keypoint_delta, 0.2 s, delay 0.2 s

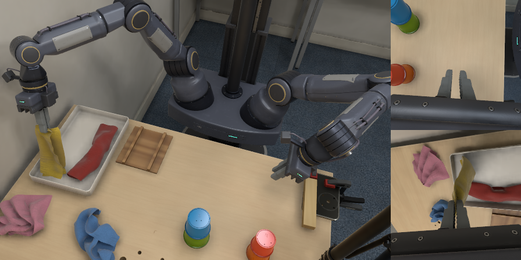R -388 773 640, 4 94 -34, 29 32 90, 3. L 280 817 539, -40 90 13, 31 0 95, 13. Base. Camera 988, 4 76 64, 100 -6 0

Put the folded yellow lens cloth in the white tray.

R510535537495498493496502501 L500500500500500500500500500 B500500500
